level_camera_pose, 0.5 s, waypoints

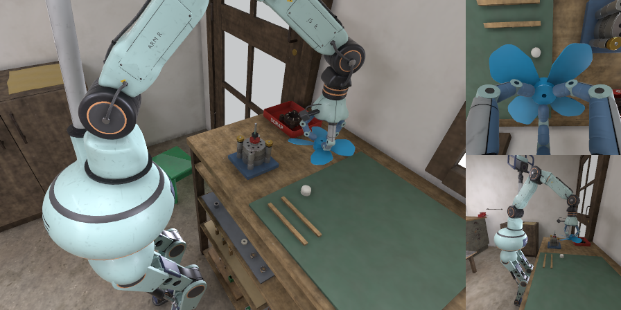R 262 493 664, 1 100 0, 1 0 100, 32, tips 0 -23 133, 21 13 133, -21 12 133. Base. Camera 666, 1 63 77, 100 -1 0
R566623416501600500501500600032t500500500i500500500m500500500 B500500500

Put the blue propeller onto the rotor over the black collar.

R535613434500600499500501600018t500508495i489493494m509494494 B499500500
